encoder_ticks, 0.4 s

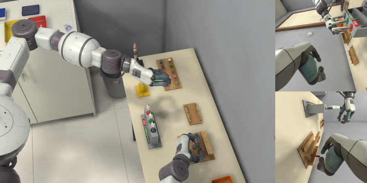R joints 130 52 -105 110 33 -21 -2, 860 -101 872, 82 -1 -57, 8 99 10, 5, tips 24 40 133, 27 76 136, 9 54 93. L joints 112 68 -77 117 15 -12 10, 836 207 990, 94 -6 -35, -8 92 -38, 11, tips 24 -36 133, 26 -80 135, 9 -55 93. Torso joints 275. Base. Camera 416 -693 2241, 17 56 -81, 94 -34 -3
3531,2637,856,3303,2425,1810,2026,5,24,40,133,27,76,136,9,54,93,3318,2821,1167,3380,2217,1909,2166,11,24,-36,133,26,-80,135,9,-55,93,275,0,0,2048

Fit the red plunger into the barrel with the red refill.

3504,2637,869,3299,2401,1811,2032,4,24,41,133,27,77,135,8,54,92,3317,2821,1167,3380,2217,1909,2167,11,24,-35,132,26,-80,135,9,-55,93,275,0,0,2048
